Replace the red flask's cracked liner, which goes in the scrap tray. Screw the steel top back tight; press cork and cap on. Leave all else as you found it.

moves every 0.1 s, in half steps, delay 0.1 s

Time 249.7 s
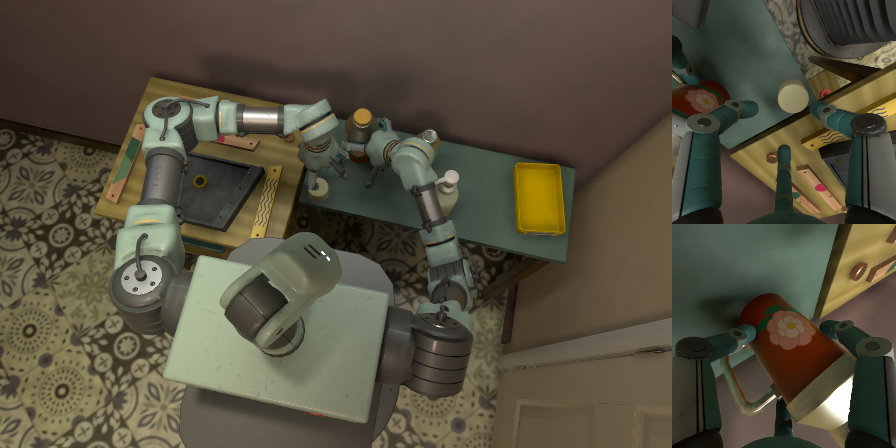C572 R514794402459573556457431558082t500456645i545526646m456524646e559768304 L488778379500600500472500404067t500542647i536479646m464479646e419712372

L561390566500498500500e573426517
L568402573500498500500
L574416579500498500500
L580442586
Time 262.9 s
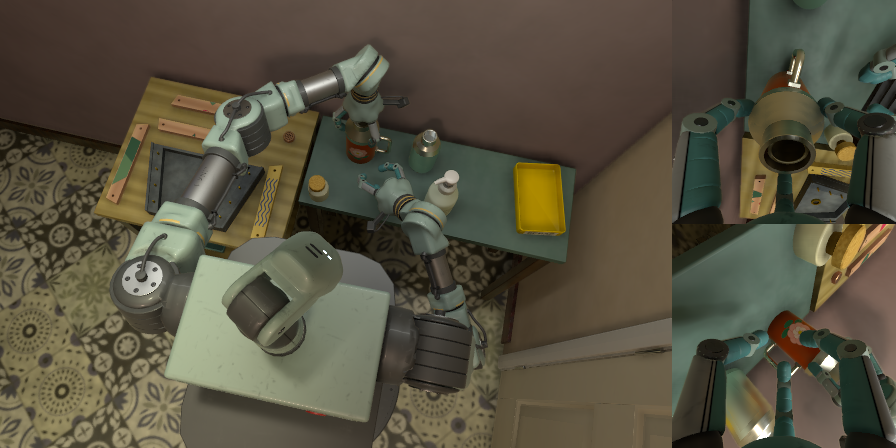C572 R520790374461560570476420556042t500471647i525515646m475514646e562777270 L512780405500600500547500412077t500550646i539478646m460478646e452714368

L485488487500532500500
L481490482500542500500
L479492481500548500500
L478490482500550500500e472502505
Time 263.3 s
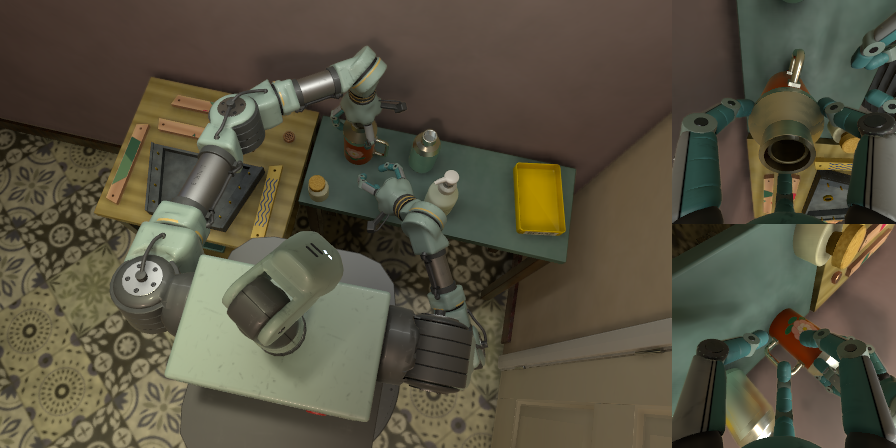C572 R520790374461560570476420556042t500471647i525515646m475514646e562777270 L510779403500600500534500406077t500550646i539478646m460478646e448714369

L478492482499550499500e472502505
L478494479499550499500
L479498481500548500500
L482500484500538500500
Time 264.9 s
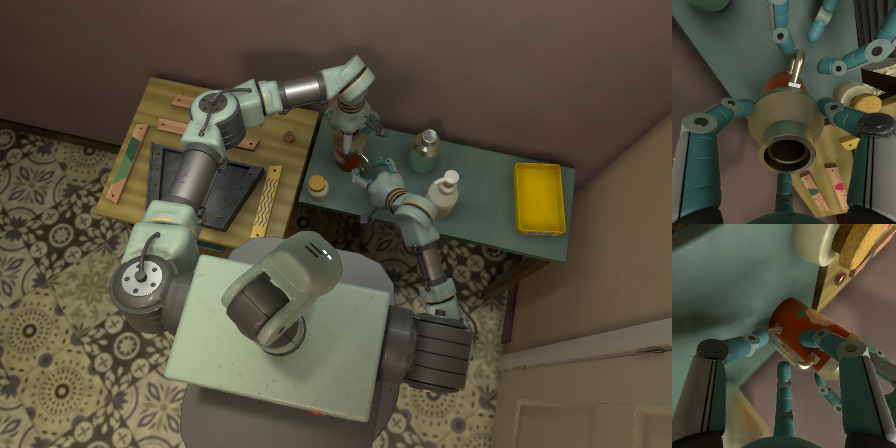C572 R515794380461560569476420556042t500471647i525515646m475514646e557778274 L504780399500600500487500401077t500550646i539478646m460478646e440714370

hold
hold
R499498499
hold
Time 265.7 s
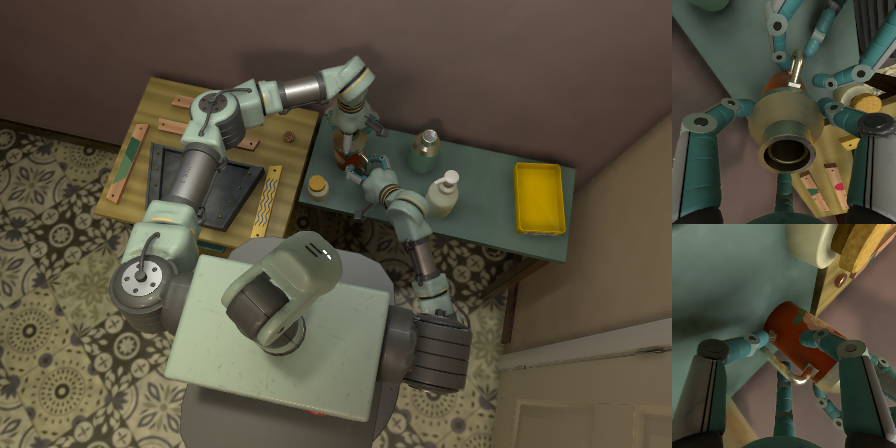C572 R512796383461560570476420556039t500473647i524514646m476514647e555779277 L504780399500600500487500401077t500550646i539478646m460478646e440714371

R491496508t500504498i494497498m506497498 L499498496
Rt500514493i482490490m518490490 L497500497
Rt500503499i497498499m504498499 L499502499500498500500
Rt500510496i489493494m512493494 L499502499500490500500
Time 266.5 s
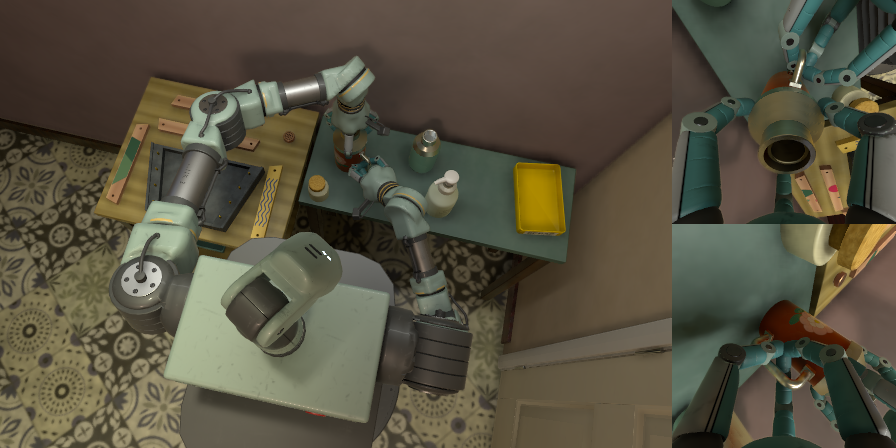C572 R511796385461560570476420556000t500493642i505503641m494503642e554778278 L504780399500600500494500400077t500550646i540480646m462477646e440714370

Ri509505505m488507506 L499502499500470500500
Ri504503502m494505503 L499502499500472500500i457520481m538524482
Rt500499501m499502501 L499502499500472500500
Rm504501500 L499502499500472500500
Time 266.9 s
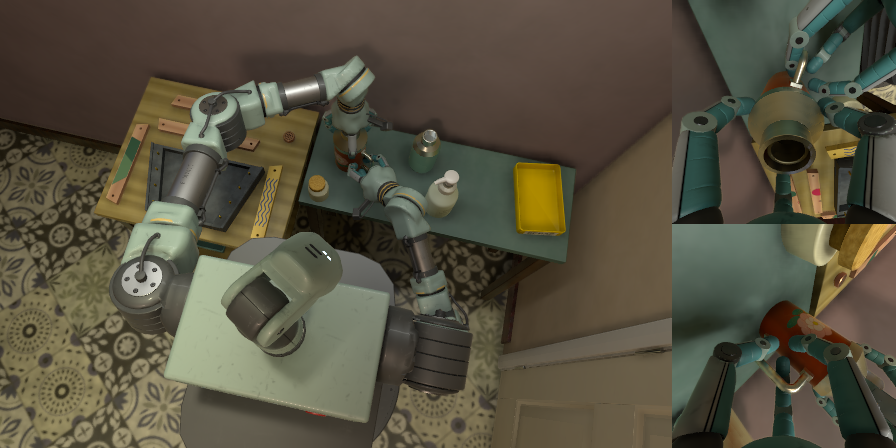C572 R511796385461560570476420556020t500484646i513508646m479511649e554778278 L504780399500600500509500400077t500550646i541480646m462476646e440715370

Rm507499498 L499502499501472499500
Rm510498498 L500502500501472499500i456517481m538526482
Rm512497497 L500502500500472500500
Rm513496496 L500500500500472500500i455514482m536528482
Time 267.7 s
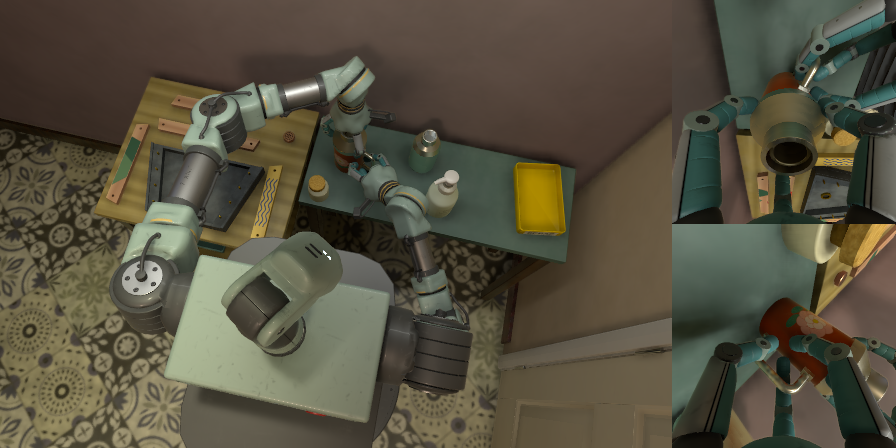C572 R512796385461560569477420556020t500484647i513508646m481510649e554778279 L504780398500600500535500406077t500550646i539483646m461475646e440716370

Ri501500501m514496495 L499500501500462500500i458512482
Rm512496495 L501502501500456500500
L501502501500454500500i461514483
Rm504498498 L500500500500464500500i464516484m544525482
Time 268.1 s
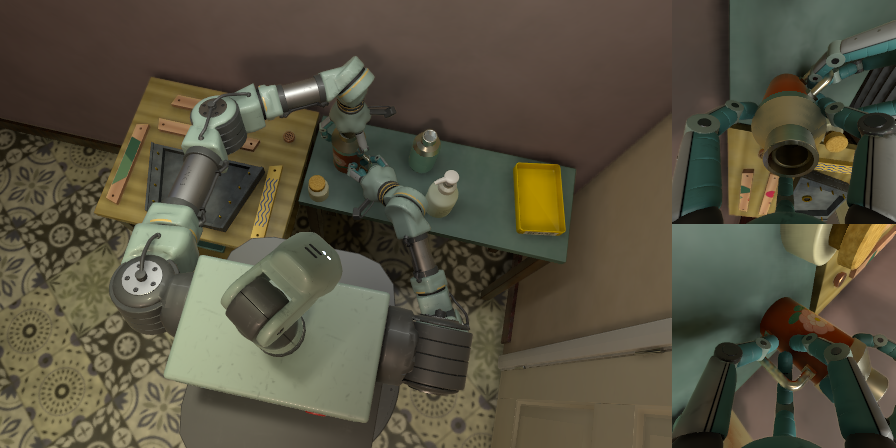C572 R511796385461560569476420556013t500484647i514508647m492507645e554778279 L504780399500600500552500415077t500550646i534479645m455479646e440717370

Rm501500499 L499500499
Rm499500500 L499502499501492499500
Rm498501501
Rm497501501
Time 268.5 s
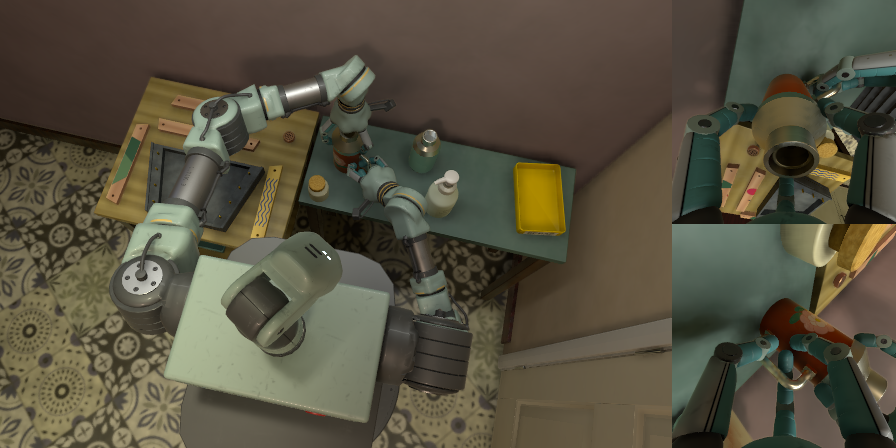C572 R511796384461560569476420556012t500484647i514508647m493506644e554778278 L504780399500600500564500423077t500549646i533478645m454479646e440717369

Rm496501502 Lt500469492i466517484m546524482
Rm496501502 L500500497501486499500
Rm496501502 L500500497501462499500e501496501
Rm497501501 L500500497500430500500
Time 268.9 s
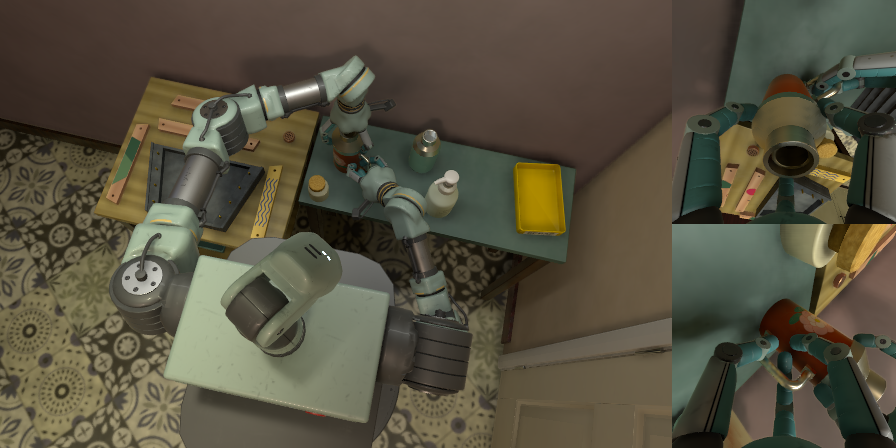C572 R511796384461560570476420556014t500484647i514508647m489507646e554778278 L504780399500600500565500424077t500549646i533478645m455478646e440717369

L499500499500398500500e503498500
L499500499500376497500e503504500
L499500499501362499500
L500500497501358499500i465518484m545524481e501504499
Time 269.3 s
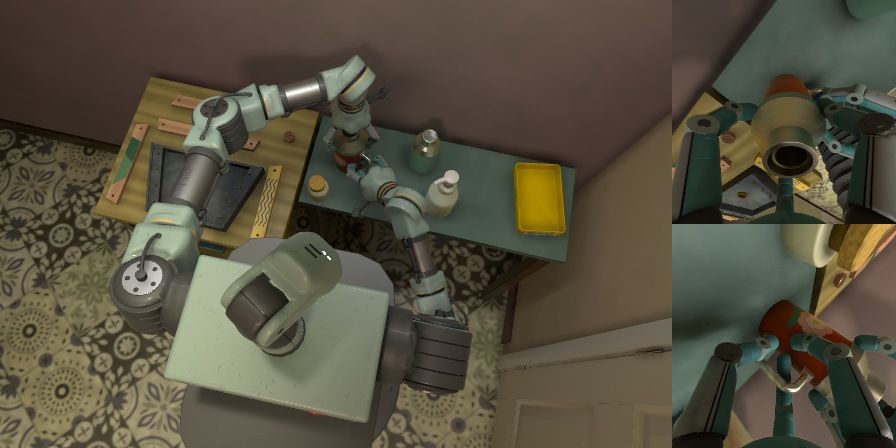C572 R511796384461560570476420556017t500484647i514508647m485508647e554779278 L504780399500600500593500464077t500549646i534478645m455477646e440717370

L500500497501356499500e503502500
L501500499501358499500e503500500
L501500499501358499500e503500500
L501500499500358500500
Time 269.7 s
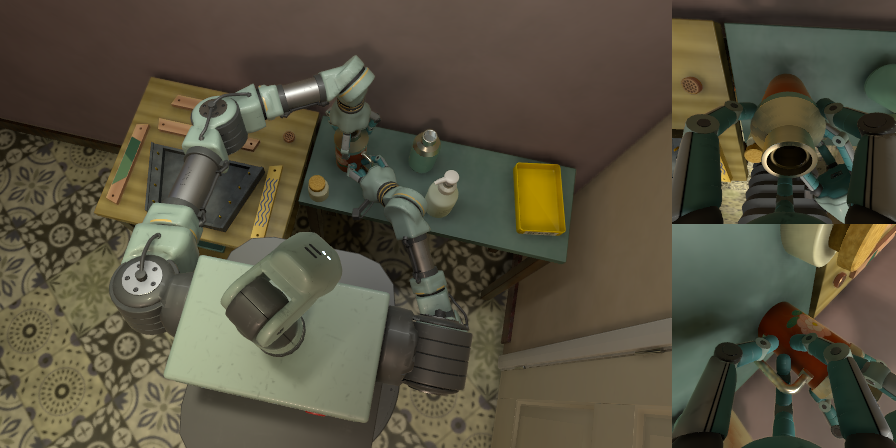C572 R511796384461560570476420556017t500484647i514508647m485508647e554779278 L504780399500600500591500542077t500548646i535478645m456476646e440717370

Rm502500499 L499500499500356500500e504502499
L499500499500356500500
L499500499501356501500m545526481e503502497
R499498499 L499500499501358501500e504502499
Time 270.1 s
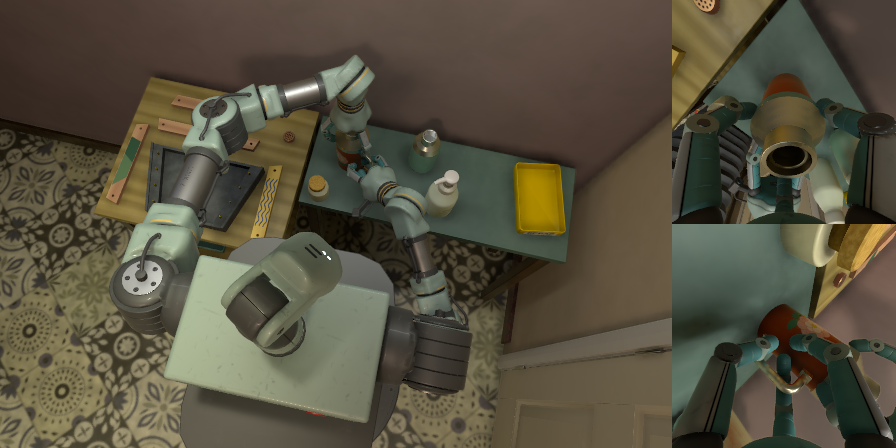C572 R511796384461560570476420556017t500484647i514508647m485508647e554778278 L504780399500600499533501594077t500548646i535478645m456476646e440717370

L499498499501358501500e503498500
Rm502500500 L497498500500358500500e503500500
Rm502499500 L497498500500356500500e503498500
L497498500500358500500t499471493i465518485m545525481
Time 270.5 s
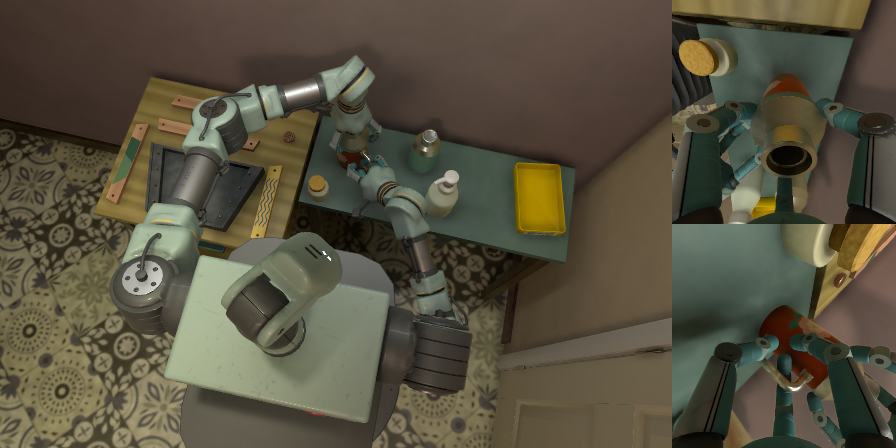C572 R511796384461560569476420556017t500484647i514508647m486509646e554779278 L504780398500600500455500589077t500548646i535479645m456476646e440717370

L499498499500358500500e506500500
Rm501499499 L499498499499358501500t499471493m546526480e507500499
L499498499499358501500t499471493i465517485m546527479e507500499
L499498499499368501500
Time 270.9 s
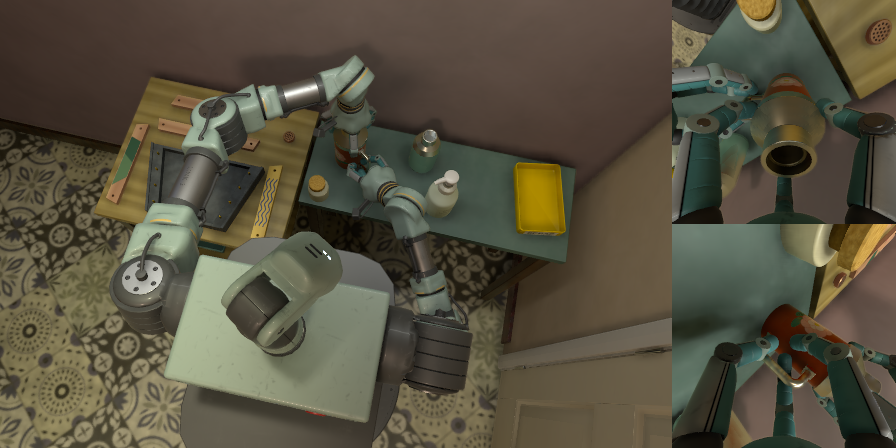C572 R511796385461560570476420556016t500484647i514508647m487509647e554779278 L504780399501600500404501529077t500548646i536479646m457476646e440717370

L497498497500388500500t499471493m545526480
L497498497500420500500
Rm501498500 L497500497500454500500
hold
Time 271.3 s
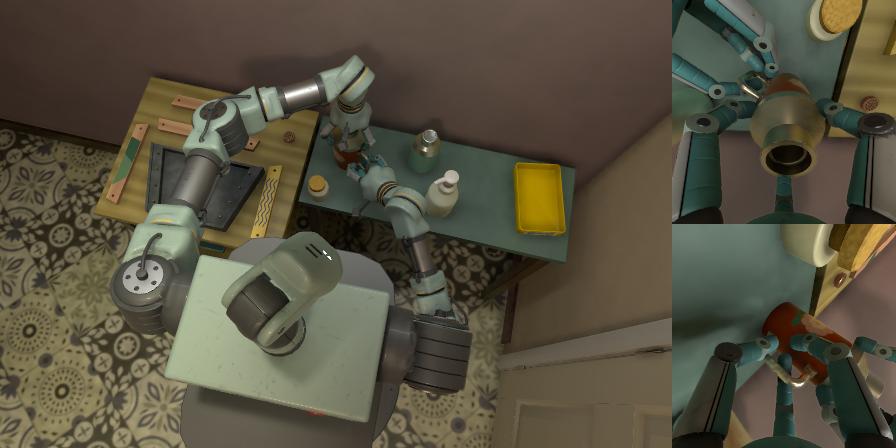C572 R511796385461560569476420556016t500484647i514508647m487509646e554779278 L504779399501600500407501464077t500549646i536479646m458476646e440719369

Rm500498500
Lt499471493i464515486m545527480
Rm501498499
Lt499478496i473512491m535522488
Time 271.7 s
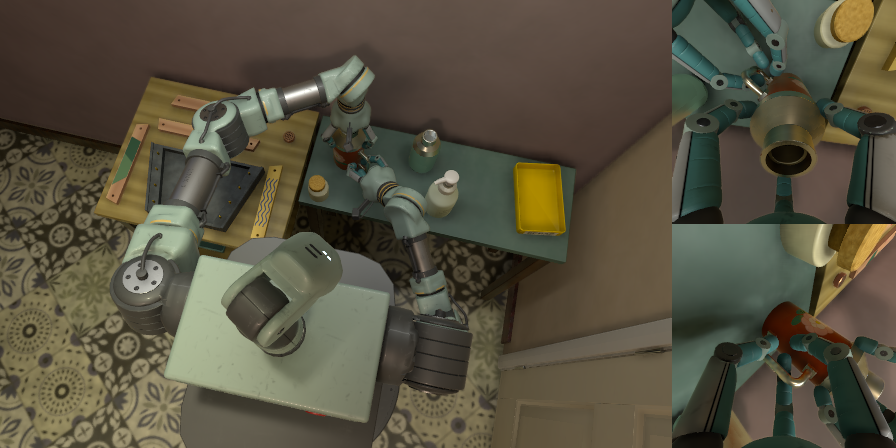C572 R511796384461560570476420556016t500484647i514508647m486508647e554779278 L504779399501600500410501456077t500549646i536479646m458476646e440719369

Lt500492499i490504498m513508498
L499502499499502501500t500501500i501500500m499500500
Lt500502500i501499500m498499500
Lt500503500i502499500m498499500
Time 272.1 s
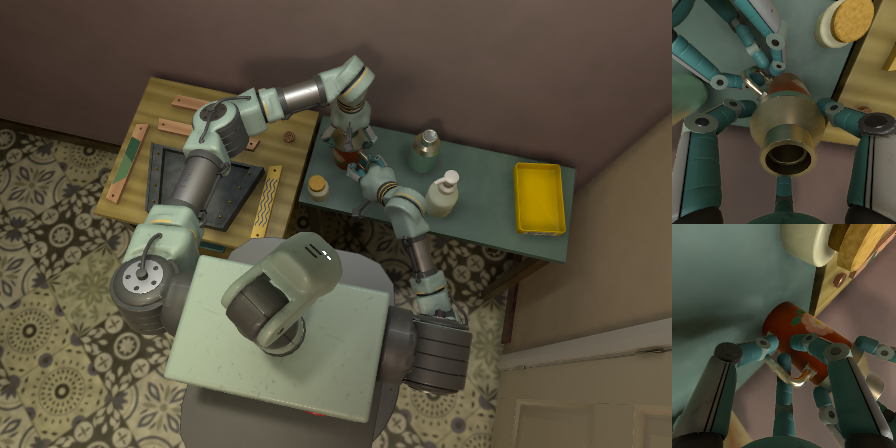C572 R511796385461560570476420556016t500484647i514508647m486508647e554779278 L504779399500600500410501455080t500550646i538479646m457475646e440719369

Rm500499499 L499500499500502500500t500504500i502498500m497498500
L497498497500506500500t500511500i515491500m490494500
L497496497501526499500i516491500
L497496497501550499500i511493500m494497500
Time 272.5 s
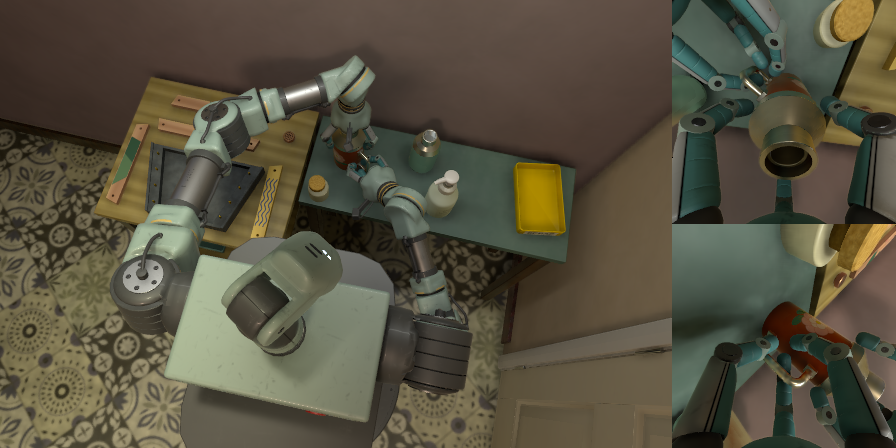C572 R511796385461560570476420556016t500484647i514508647m487507646e554779278 L504780399500600500410500457091t500556646i543475646m452472646e441719369

L499494499500586500500m498499500
L499496499500614500500
L499496499500632500500
L499496499500638500500
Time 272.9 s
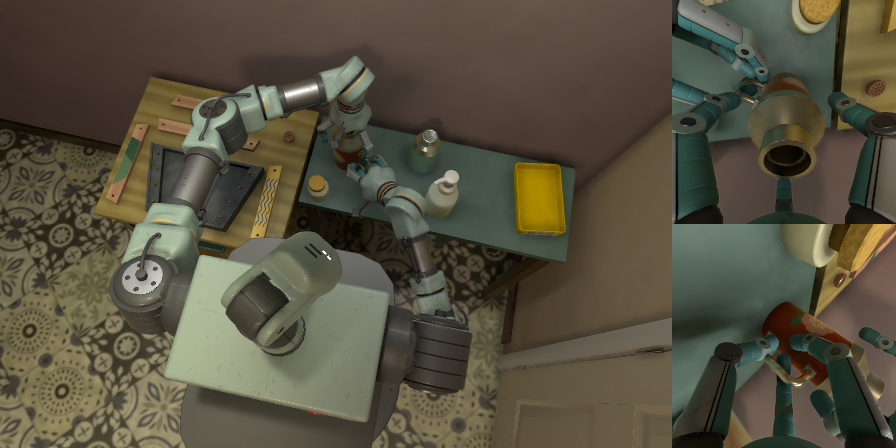C572 R511796384461560570476420556016t500484647i514508647m486507646e554779278 L504780399500600500400500496108t500562646i554469646m446469646e440717370

Rm500500501 L499496499500640500500
L499496499500642500500
L499496499501642499500
L499496499501642499500
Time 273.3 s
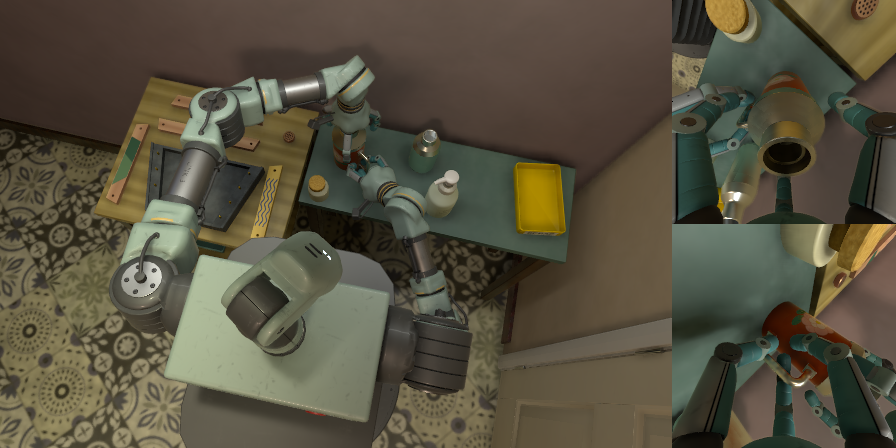C572 R511796384461560570476420556016t500484647i514508647m486508647e554779278 L504780399500600500427500568108t500562646i554469646m446469646e440712371

L496496498500642500500
L496496498500642500500
L499496499500640500500
L499496499500640500500
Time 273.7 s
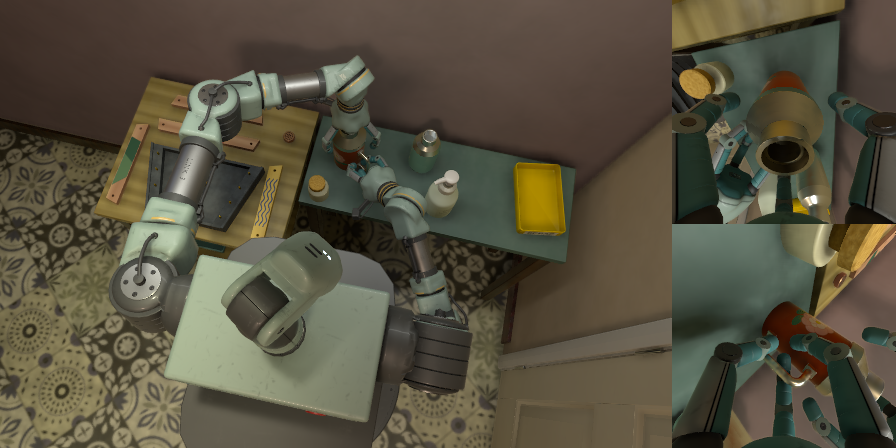C572 R511796384461560570476420556016t500484647i514508647m486508647e554779278 L504780399500600500500500600108t500562646i554469646m446469646e440707372

L499496499501642499500
L499496499501642499500
L497496497501642499500
L497498497500642500500
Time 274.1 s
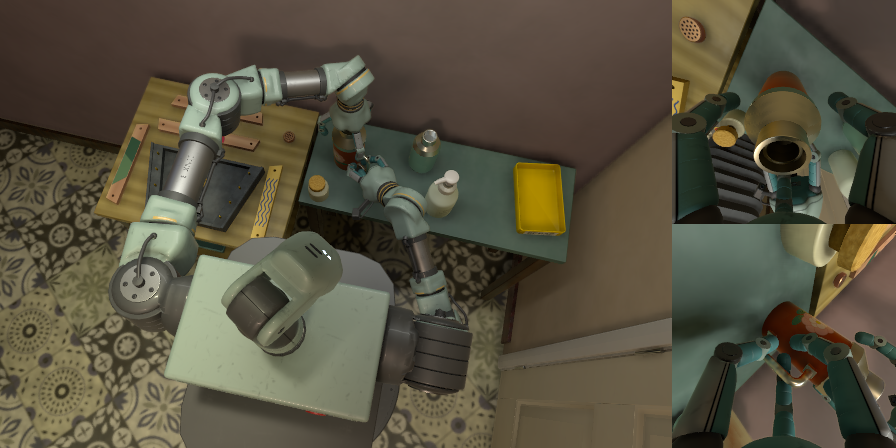C572 R511796384461560570476420556016t500484647i514508647m486508647e554779278 L504779399500600500572500569108t500562646i554469646m446469646e441703373

L497496500501642501500
L497496500501642501500
L497496500500642500500
L497496497500642500500
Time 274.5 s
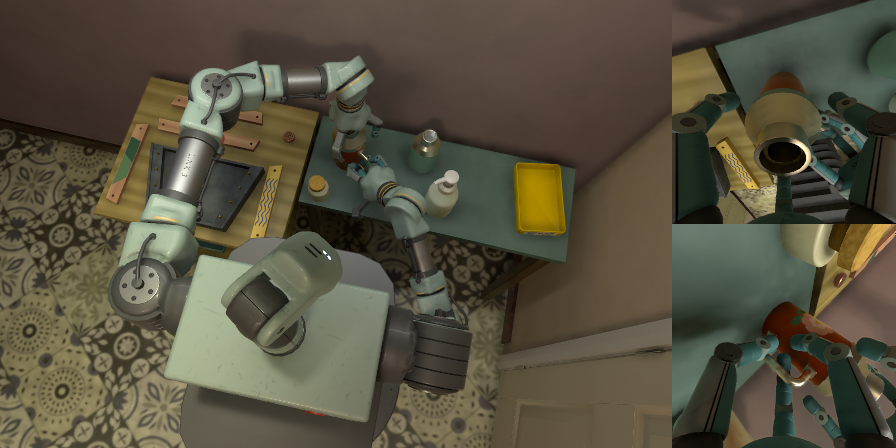C572 R511796384461560570476420556016t500484647i514508647m486508647e554779278 L504779399500600500600500496108t500562646i554469646m446469646e442699373

L499496499500642500500e504498499
L499496499500642500500
L499496499500642500500
L496498498500638500500
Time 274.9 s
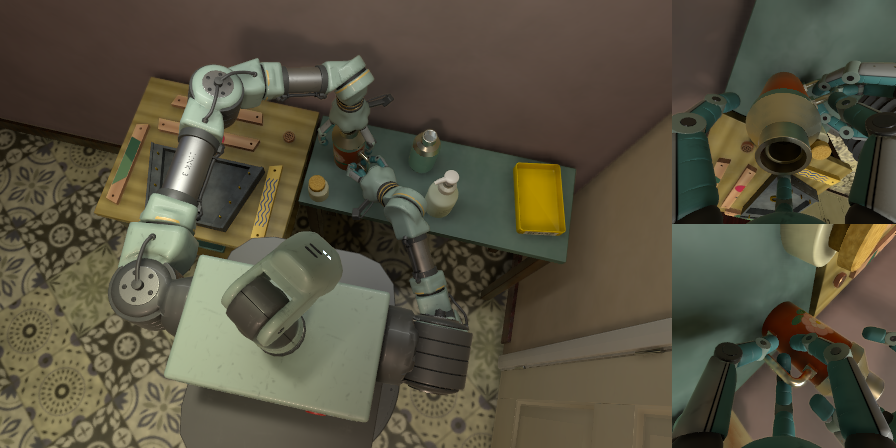C572 R511796384461560570476420556016t500484647i514508647m486508647e554779278 L504779399500600500566500425108t500562646i554469646m446469646e442697373

L497498497501622499500
L497498497500598500500
L499496499500562500500
hold
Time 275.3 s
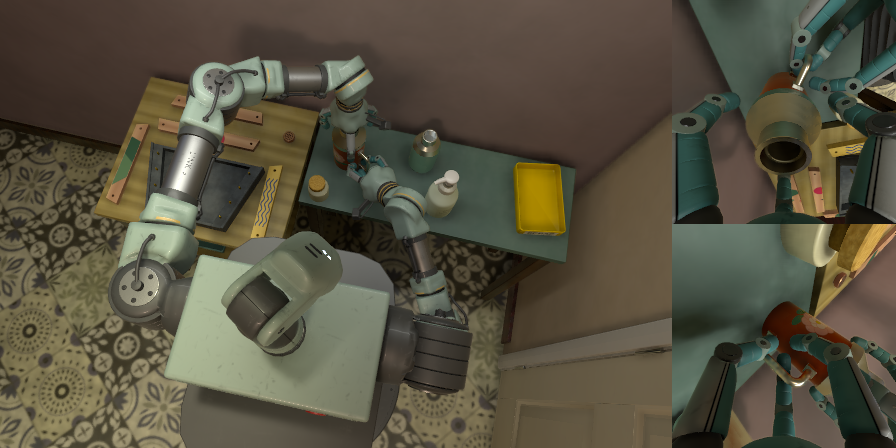C572 R511796384461560570476420556016t500484647i514508647m486508647e554779278 L503779399500600500500500400108t500562646i554469646m446469646e442696373

hold
hold
hold
Lt500493500i496503500m504502500
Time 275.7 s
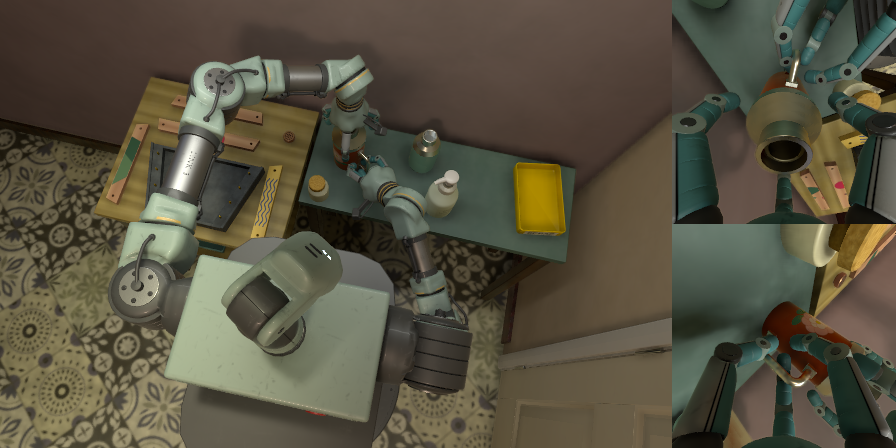C572 R511796384461560570476420556016t500484647i514508647m486508647e554779278 L503779399500600500486500401108t500562646i554469646m446469646e443695373

Lt500485500i489507500m511506500
Li489507500m511506500
Lt500493500i489506500m511506500
Li495503500m505503500
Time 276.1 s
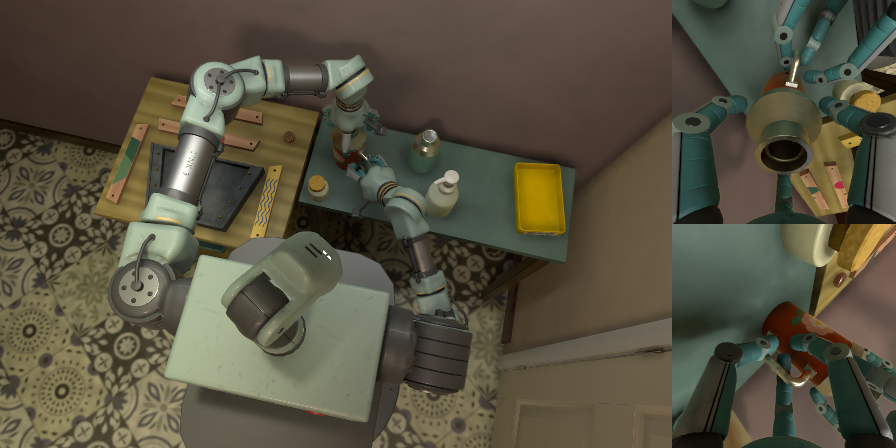C572 R511796384461560570476420556016t500484647i514508647m486508647e554779278 L503779399500600500487500401087t500550646i545474646m454474646e443695373

Lt500510500i500500501m504503500
Lt500501500i491505499m509505499
Lt500485498i474515493m526515493
Lt500468494i459523484m539522484
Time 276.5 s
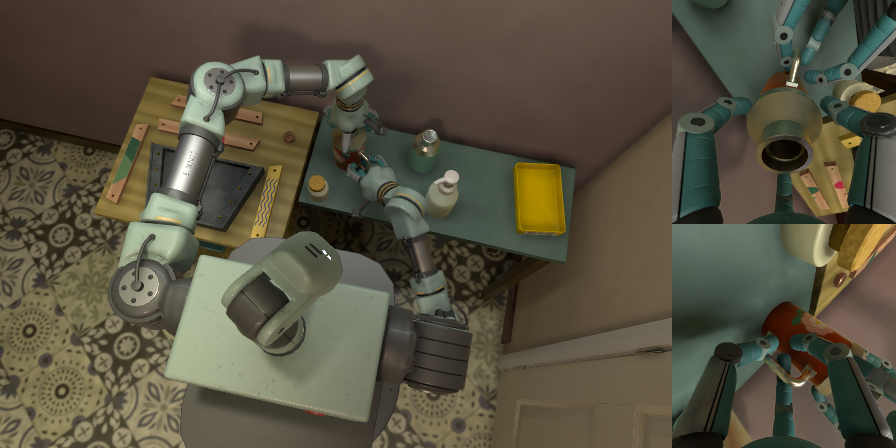C572 R511796384461560570476420556016t500484647i514508647m486508647e554779278 L503779399500600500487500401082t500553646i542477646m459478646e443695373

Lt500468493i457523481m542522481
L497496497500496500500i457522481
L497496497500476500500
L499498499500448500500m542521481
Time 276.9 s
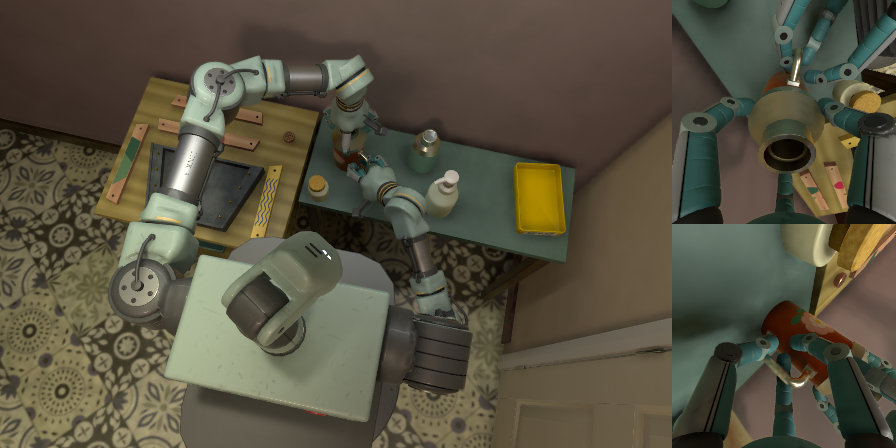C572 R511796384461560570476420556016t500484647i514508647m486508647e554779278 L503779399500600500487500401078t500550646i541479646m460480646e443695373

L500496497501414499500
L499496499501386499500
Rm501501500 L499496499500368500500
Rm501501499 L499496499500360500500
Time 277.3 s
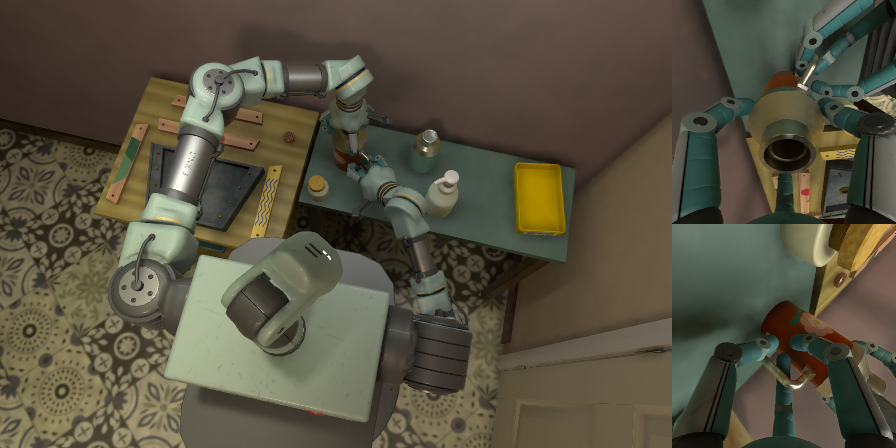C572 R511796384461560570476420556017t500484647i514508647m485508647e554779278 L503779399500600500527500404078t500550646i540479646m460479646e442696373

L499496499500358500500
L499498499500358500500
L499498499500358500500
L499498499500356500500
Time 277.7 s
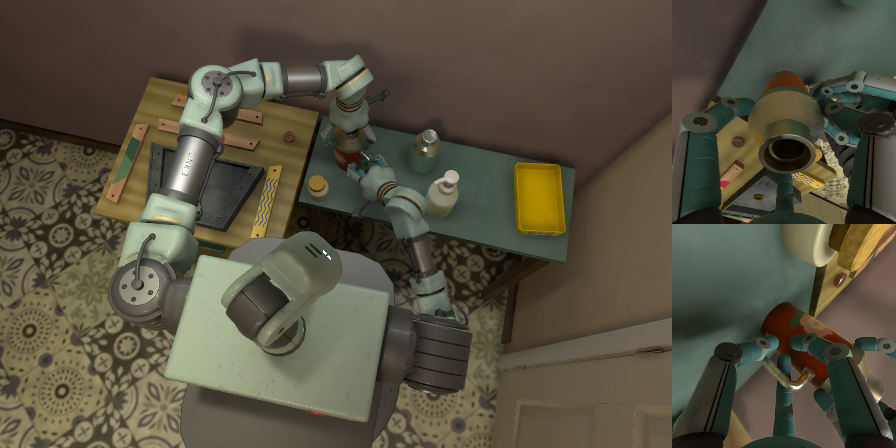C572 R511796384461560570476420556017t500484647i514508647m485508647e554779278 L503779399500600500588500452078t500550646i540479646m460479646e442698373

Rm502499500 L499498499500356500500
L499498499500358500500
Rm503499499 L499498499500358500500e497528497
L499498499500358500500
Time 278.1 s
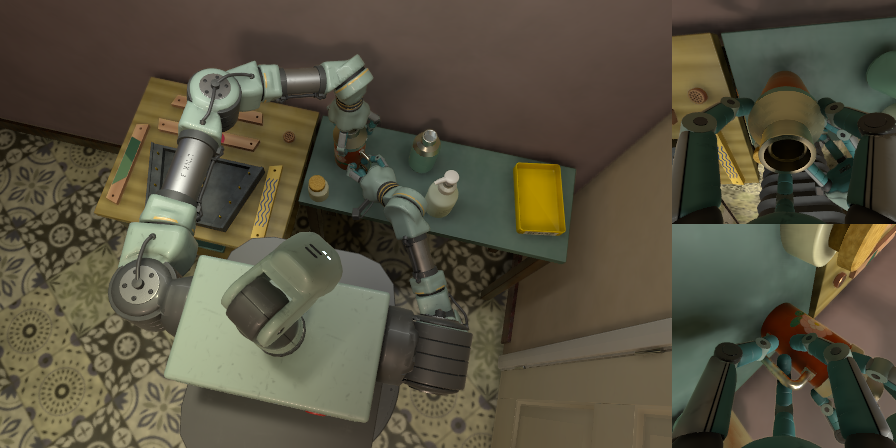C572 R511796384461560570476420556017t500484647i514508647m485509647e554779278 L503779399500600500595500531078t500550646i540479646m460479646e441700373

L499498499500358500500i457521481m543520481
Rm502498499 L497498500500358500500
L497498500500358500500
L497498500500356500500
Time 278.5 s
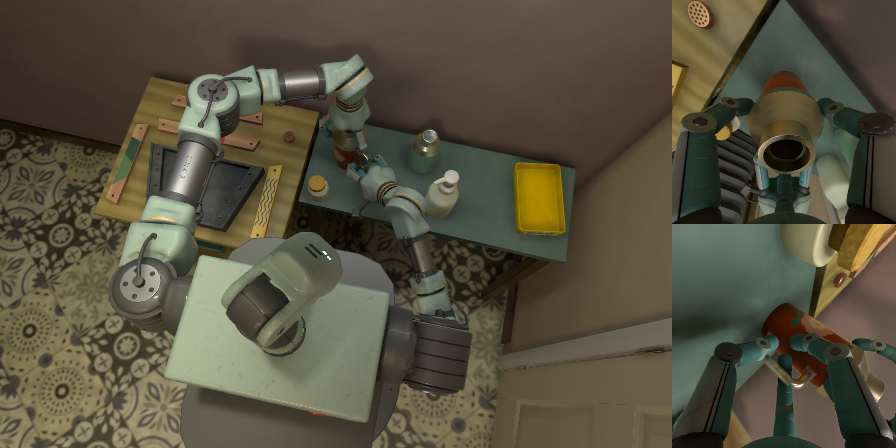C572 R511796385461560569476420556017t500484647i514508647m486509647e554779278 L504779399501600500544500590078t500549646i541478646m460479646e440704372

L497498500500356500500
L497498497500356500500
Rm501497499 L496498498500358500500
L497500497500358500500
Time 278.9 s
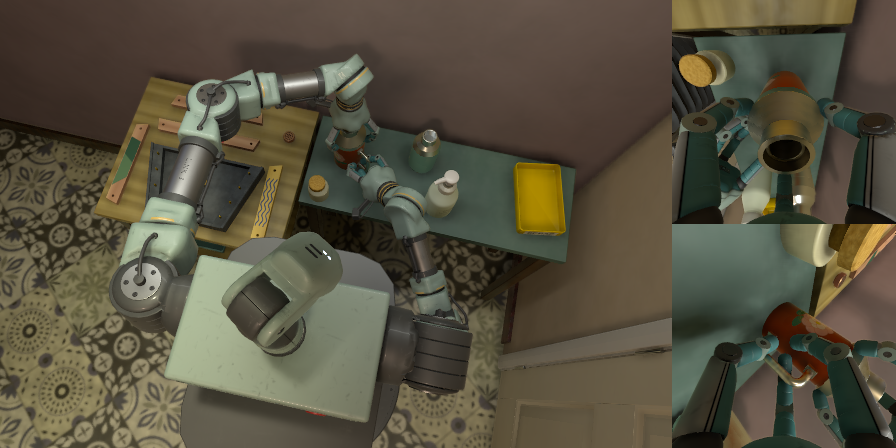C572 R511796385461560569476420556017t500484647i514508647m487509647e554779279 L504779399500600500465500594078t500549646i541478646m460478646e439708372

L499498499500358500500
Rm501497499 L499498499500358500500e505536490
L499498499499358499500
L499498499499360499500
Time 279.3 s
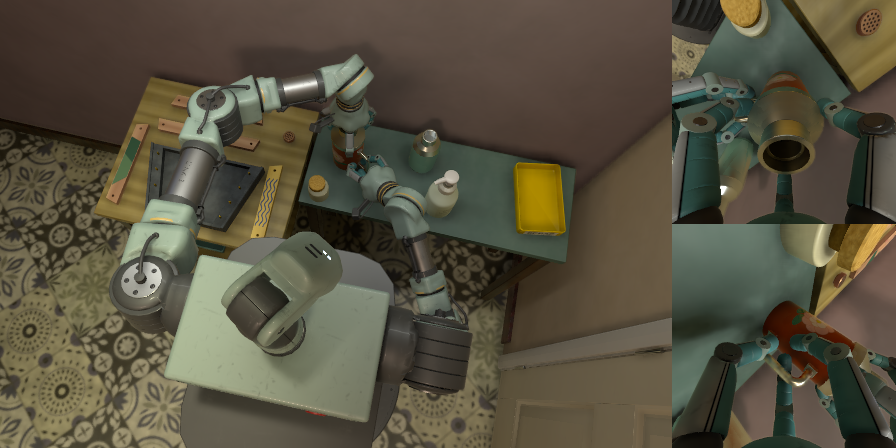C572 R511796385461560569476420556016t500484647i514508647m486508647e554779279 L504779399500600500408500539078t500549646i541478646m460478646e439712371

L499498499499378499500i456520481
L497500497500402500500
L497500497500438500500
L499500496500468500500
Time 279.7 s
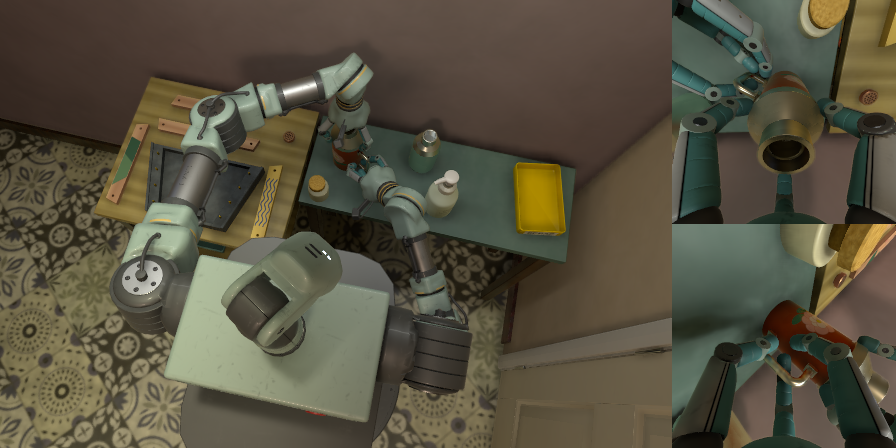C572 R511796385461560570476420556016t500484647i514508647m486508646e554779278 L503779399500600500405500469078t500549646i541478646m460478646e439717370

L500500497
hold
hold
Lt500478495i466516488m534516488
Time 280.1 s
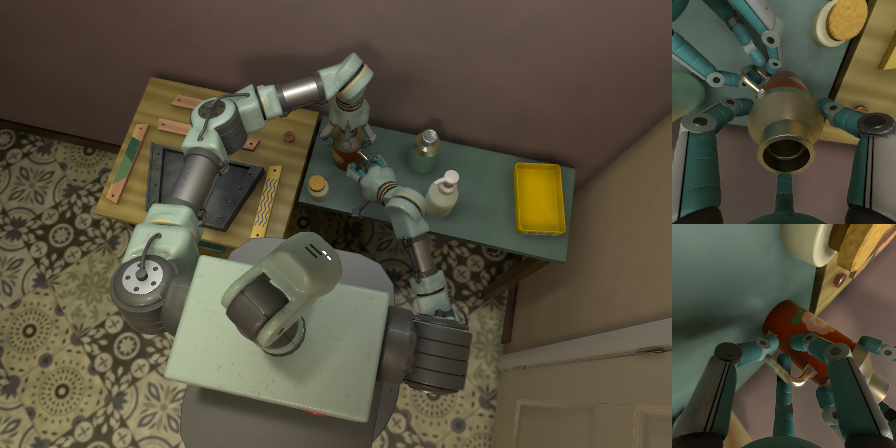C572 R511796385461560570476420556016t500484647i514508647m486508646e554779278 L503779399500600500411500455078t500549646i541478646m460478646e440718369

L500500497501504499500t500492499i487506498m512506498
Lt500501500i501500500m499500500
Lt500502500i501499500m498499500
Rm501498500 Lt500503500i502499500m498498500
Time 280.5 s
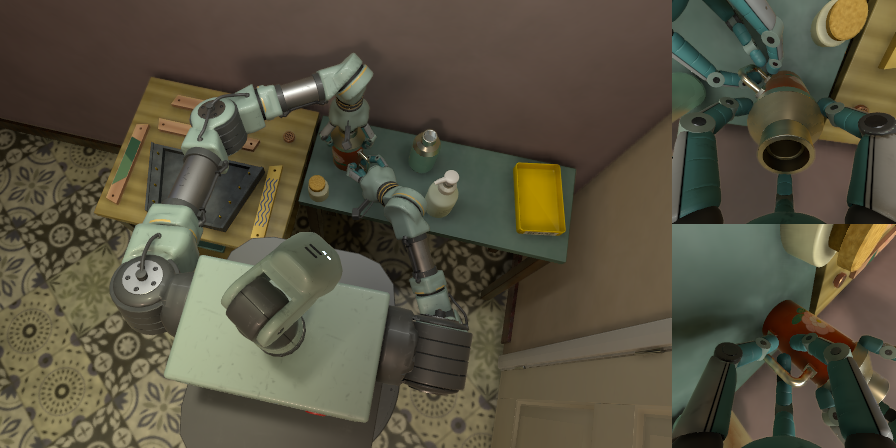C572 R511796385461560570476420556016t500484647i514508647m486508646e554779278 L503779399500600500410500456080t500550646i542477646m459478646e439718369

L499498499t500503500i503498500m497498500
L497488497500500500500t500505500i506496500m494495500
L497478497t500503500i504496500
L497462497500498500500
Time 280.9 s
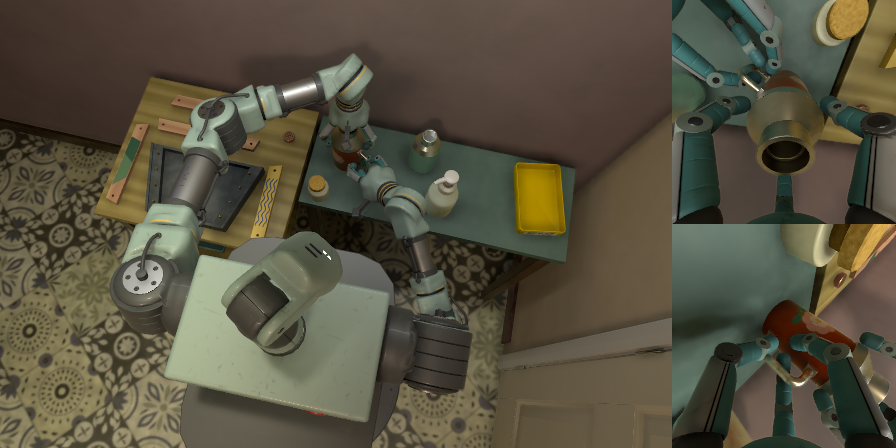C572 R511796385461560570476420556016t500484647i514508647m487507647e554779278 L503779399500600500410500456089t500554646i546475646m456475646e439718369

Rm500500499 L497452497t500499500
L497452497
L497460497500504500500
L497476497500524500500
